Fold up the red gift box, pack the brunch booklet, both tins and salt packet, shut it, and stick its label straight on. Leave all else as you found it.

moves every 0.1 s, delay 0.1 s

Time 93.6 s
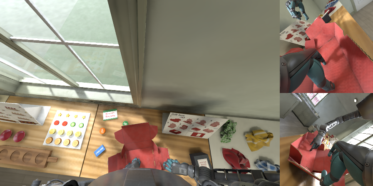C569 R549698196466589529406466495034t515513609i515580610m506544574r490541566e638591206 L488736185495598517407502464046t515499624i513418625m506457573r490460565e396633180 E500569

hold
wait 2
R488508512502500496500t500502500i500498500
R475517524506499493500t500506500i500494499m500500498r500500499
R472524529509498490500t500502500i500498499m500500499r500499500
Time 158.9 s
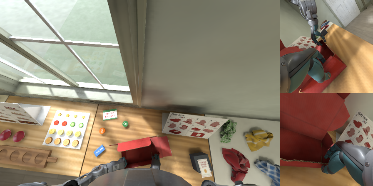C569 R524725188499600496524504597027t516534623i521569625m504582625r488591622e596628165 L465725192515596522402516494006t514468623i519438624m507456560r490457557e381612167 E500569

Rt499495501i500501501m500498500r500498499 Li500504499
Rt499496501i500502501m500500501r500498499 Lt501500501i496496501m499501513r500503508
Rt500497501 Lt502495500i497500500m499501512r500503507
Rt500469502i500533501m500525501r500522500 Lt502489498i499506498m500499505r500501502
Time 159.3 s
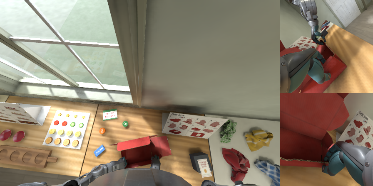C569 R524725188499600495524505597018t515532623i521561624m504570624r488574621e596628165 L465725192515596522402517494007t514470623i518438624m507457564r490458559e380612167 E500569

Rt500498501i500501501m500499501r500501500 Lt501491498m500499498r500500497
Rt500494500i500503499m500497499r499500500 Lt499495499i500506499m500500497
Rt500493499i500506499m500502499r500501499 Lt499498500i500502500m500500497r500500497
Rt500476499i500526499m500522499r500513500 Lt499500500i499500500m500499498r500499498
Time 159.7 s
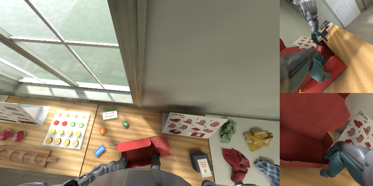C569 R525725188499600495525505597036t515521625i521570626m504574626r488578622e596628165 L465725192515596522402517494005t515467623i516437624m506457568r490460561e380612167 E500569

Rt500480500m500519500r500517500 L500502500t499500500i500499500m500499500r500499499
Rm500511500r500512500 Lt500501500i500499500m500500502r500499501
Li500499500m500501503r500500503
R500500500 L500500500m500501503
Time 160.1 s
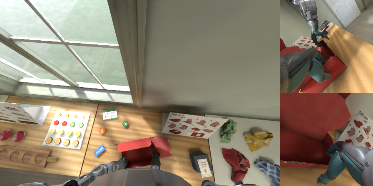C569 R525725188499600495525505597082t515498625i521596625m504595625r487595622e596628165 L465726192515596522402517494008t514468624i516435625m507456567r490459559e381612167 E500569

R501500500 Lt501501500i499499500m500500503r500501503
R502501500 L500500499t501500500m500500503
R502501500 Lt501499500i500502500
Lt501497500i501504500m500500501
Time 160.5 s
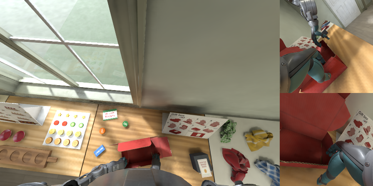C569 R525725188499600495525505597084t515497625i521596625m504596626r487597622e596628165 L465725191516596522402517494010t515469624i515433625m507457570r490459563e381612167 E500569

Lt501496499i501505499m500499499r500499499
Lt500498500i500504499r500499498
Li500502499
Lt500499500
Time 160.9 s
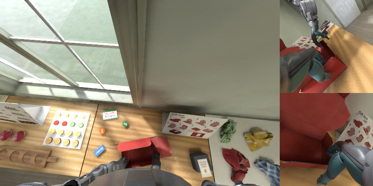C569 R525725188499600495525505597084t515497625i521596625m504596626r487597622e596628165 L465725191515596522402517494008t515468624i515434625m507456569r490459562e381612167 E500569

R500495500t500490498i500506500m500512499r500509499 Lt501500500i500501500m500500501r500501501
R500482500t500481494i500522491m500520494r500522492 Li500501500r500501502
R500474501t500475489i500531482m500531483r500528485 Lt500501500m500500502
R500474504501498500500t500476485i500524484 Li500501500
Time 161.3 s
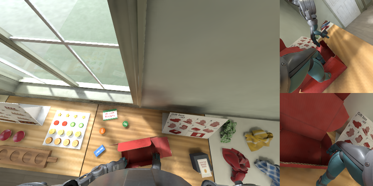C569 R525722188499600495525505597096t515488623i521605623m504607624r487607620e598626165 L465725191515596522402517494009t515469624i515433625m507456570r490459562e381612167 E500569

R500481509503496499500t500485487i500513490 Lm499500502r500500501
R499492517504493499500t499493492m500505496r500506495
R498501523505490499500t500498497 Lm500500503r500500501
R498504526506488500500r500503498 Lr500500501
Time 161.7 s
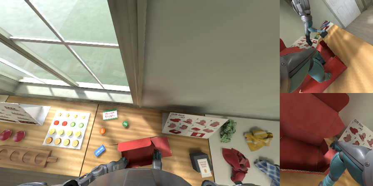C569 R525714192500600499519501598096t515464607i521629607m504630609r487628606e601624166 L465725191516596522402517494010t515469624i515433625m506456570r490460564e381612167 E500569

R499506522506490500500
R500509516504493500500 Lt500503500r500500502
R500510509502496500500 Li500502500m499500503
R500506504501498500500
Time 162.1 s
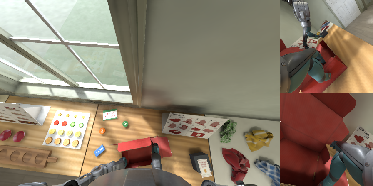C569 R524716202500600506504494600096t515464606i521630607m504631608r487631604e603626171 L465725191516596522402517494010t515470624i515432625m507457571r490460565e381612167 E500569

Li500503500m499499504
Lm500499504
Lm500499505
Li500503499m500499505
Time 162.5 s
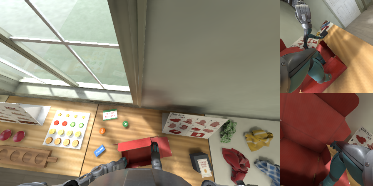C569 R524718203500600507503493600096t515464606i521630607m504631608r487631604e603627171 L465725191516596522402517494012t515472624i515433626m506457572r490460566e380612166 E500569

Lm500498505
R501500500 Li500504499m500498505
Lm500498505
Lm500498505
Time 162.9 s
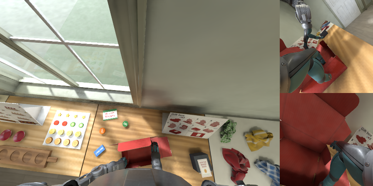C569 R524718203500600507503493600096t515464606i521630607m504631608r487631604e603627171 L465725191516596522402517494012t515472624i515433626m506457573r490460566e380611166 E500569

hold
hold
R501506499499500500500 Li501504499
R501512498498500500500e497505504 Li501505499m499498505
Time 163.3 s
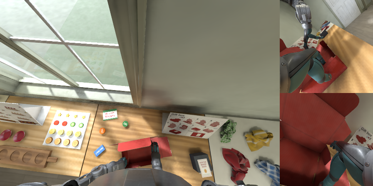C569 R524718203500600507503493600096t515464606i521630607m504631608r487631604e603627171 L465725191516596522402517494012t515472624i515433626m507457574r490460566e380611166 E500569

R500512497e496505504
R500509497
R501507496500499500500
R501507497 Lm500499505
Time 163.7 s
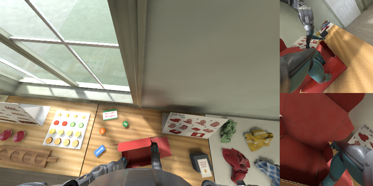C569 R525722202500600505503495600096t515464606i521630607m504631608r487631604e602628172 L465725191516596522402517494012t515472624i515433626m506456574r490460566e380611166 E500569

R501507497498500500500
R501507497496501500500m500498501 Li500505499
R502508497493500500500
R502508498492500500500m501497502
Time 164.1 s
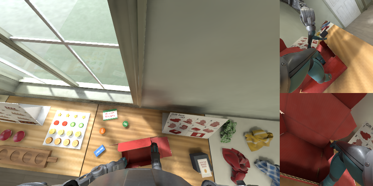C569 R525725200500600503502497600096t515463606i521630607m503632607r487631604e601629172 L465725191516596522402517494012t515472624i515434625m506457574r490460566e380611166 E500569

hold
hold
hold
R501501502500502500500i499488510m501499501r500488510
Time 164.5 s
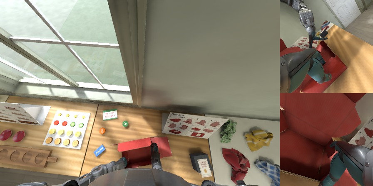C568 R528728200500600496502504600096t515463606i522630607m503631608r487631604e604630175 L468726192516596522402518493012t515472624i515434625m506457574r490460566e383613166 E500569

R502500504500503500500m501500500
R503500505500504500500i499487510r500488509
R503499506500504500500t500501501i500494504m500499500r500497502 Li501504499
Rt499505504i500499500m500498502r500501499
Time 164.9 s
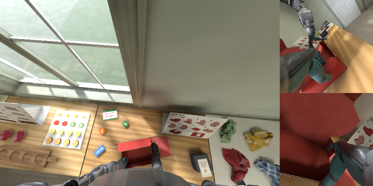C568 R528728201499600495506505600096t516463606i521617618m504630608r487618615e604630174 L468726192516596522402518493011t515472624i515435625m506457574r490460566e383613166 E500569

Ri500501498m500498501
R501500500t500506505i500499500m500496503r500499501 Li500503499
R501500500t500505504
hold
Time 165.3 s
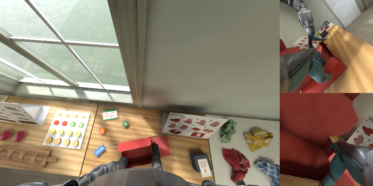C568 R528727202499600495507505600096t516468610i521616618m504627611r487619614e604630174 L468726192516596522402517493011t515472624i515435625m506457575r490460566e383613166 E500569

Rt499504502i500498501m500498501r500498501 Li500502499
Rt499504502m500498501r500498501 Lm499499504
hold
Li500502500
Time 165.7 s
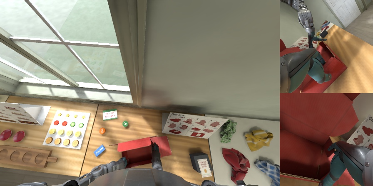C568 R528727202499600495507505600096t516470612i521613619m504625612r487616616e604630174 L468726192516596522402517493012t515472624i515435625m506457575r490460566e383613166 E500569

Lm500499503
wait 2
R501502499
R501505498 Li500501500
R501506497
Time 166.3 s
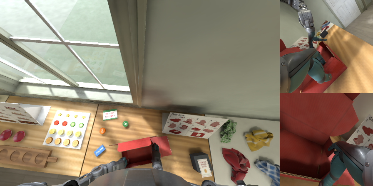C569 R526727200499600495508505600096t515471612i521613619m504624612r487616616e601629173 L465725191516596522402517494012t515472624i515435625m506456574r490460566e380611166 E500569

R501506497
R501506497
R500506498
R500504499 Lm500500503
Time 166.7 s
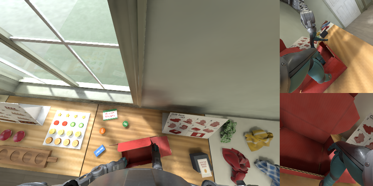C569 R527729199499600495508505600096t515471612i521613619m504624612r487616616e600629172 L465725191516596522402517494012t515472624i515434625m506456574r490460566e380611167 E500569

hold
hold
R500489501t501501501i500501499r500502499 Lm500500502
R500476503t501498498i500508495m500503498r500507495 Li500501500
R499472503501501500500t501493494i500514490m500505496r500511492
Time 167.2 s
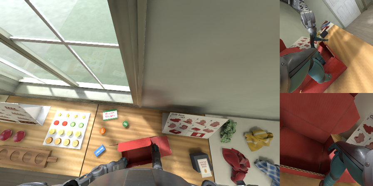C569 R526726199499600495508505600096t515472614i521614618m504624612r487617615e602627172 L465725191516596522402517494012t515472624i515435625m506457574r490460566e380611167 E500569

R497474503t501492493i500514489m500506496r500512490
R491483503503501499500t500495496i500509493e497501499 Lm500499503
R485493505506501499500
R482500505506501500500
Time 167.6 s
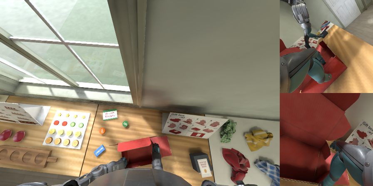C569 R525717201500600498509502600096t515464607i521629608m504630608r487629605e603626171 L466725191516596522402517494011t515472624i515435625m506457574r490460566e380611167 E500569

R486504503505501500500
R492503502 Li500501500
R497501500501500500500 Lm500499503
Li500500499
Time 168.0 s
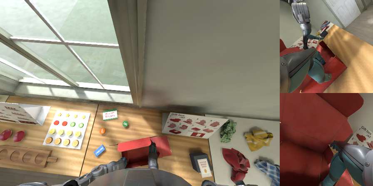C569 R519718202500600505510495599096t515464606i521630607m504630608r487631604e597630170 L465725191516596522402517494012t515472624i515434626m506457574r490460566e380611166 E500569

hold
R501501500
R502508501 Li500501500
R502514501500499500500 L500502500
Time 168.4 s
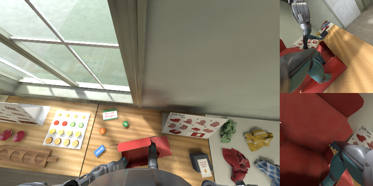C569 R519718202500600505510495599096t515464606i521630607m504630608r487631604e597630170 L465725191516596522402517494012t515472624i515433625m507457574r490460566e380612166 E500569

R501513499
R502510497 Lm499499503
R501507496
R501505496
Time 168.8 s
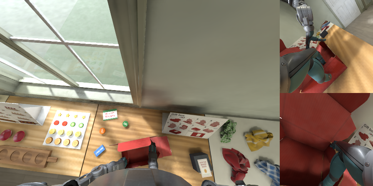C569 R520723202500600505509495599096t515464606i521630607m504631608r487631604e596631170 L465725191516596522402517494012t515472624i515433625m506457574r490460566e380611166 E500569

R501505495 Li501502500
R501505495 L500502500
R501504496 Li500503500
Rr500498502
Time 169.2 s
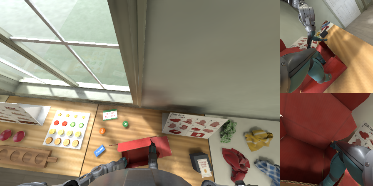C569 R520725200500600505509495599096t515463606i521630607m504631608r487632603e595631170 L465725191516596522402517494012t515472624i516433625m506456574r490460566e380611166 E500569

hold
Rr500497503
R501501500r500496503
R500497501t500501499 Lm500499502
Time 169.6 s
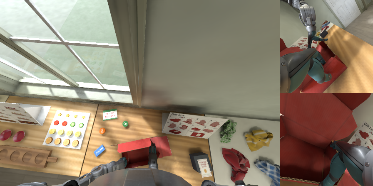C569 R520725200500600505509495599096t515463606i521630607m504631608r487633603e595631170 L465725191516596522402517494012t515472624i515434626m506456574r490460566e380611166 E500569

R500492502
R501489503500499500500r500497502
R504490503500498500500t500499500r500501499
R507493504500496500500 Lm501500502
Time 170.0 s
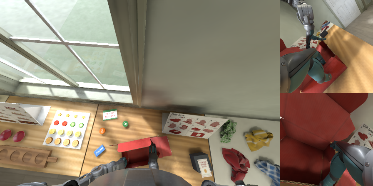C569 R520722201500600505508495600096t515465606i521630607m504631608r487629606e597630170 L465725191516596522402517494012t515472624i515434626m506456574r490460566e380611166 E500569

R509495504500495500500
R507498503500496500500
Li500502499
hold
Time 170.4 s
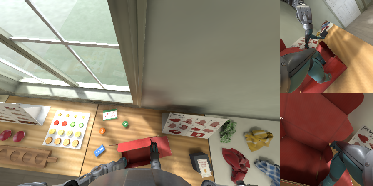C569 R523720202500600505502495600096t515463606i521630607m504631608r487630605e601628171 L465725191516596522402517494012t515472624i515434626m507457574r490460566e380611166 E500569

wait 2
Lm499500503
R500502501
R501505503
R501506504 Li500501500m499499503
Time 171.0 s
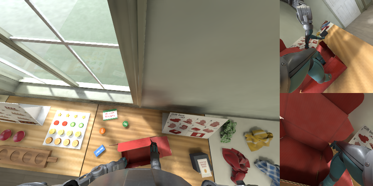C569 R523721202500600505502495600096t515463606i521630607m504631608r487630605e601628172 L465725191516596522402517494011t515472624i515435625m506457574r490460566e380611166 E500569

R501506502
R500506499
R501506497
R501505497
